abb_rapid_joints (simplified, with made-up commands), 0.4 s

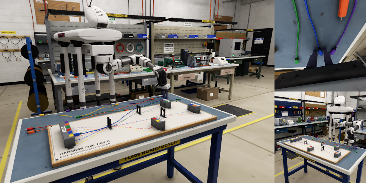R joints -93 98 101 114 106 84 65, 597 347 16, 0 34 -94, -100 -2 -1, 21. Torso joints 614. Base. Camera 1488 -805 437, -71 66 -25, 68 73 -1
MoveAbsJ [-92.9,98.4,101.4,114.4,105.9,83.8,64.9], v10, fine, tool0;
g_MoveTo 20.6;
Set_torso [614.0];
Set_base [0.0,0.0,0.0];

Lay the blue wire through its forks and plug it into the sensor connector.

g_MoveTo 0.0;
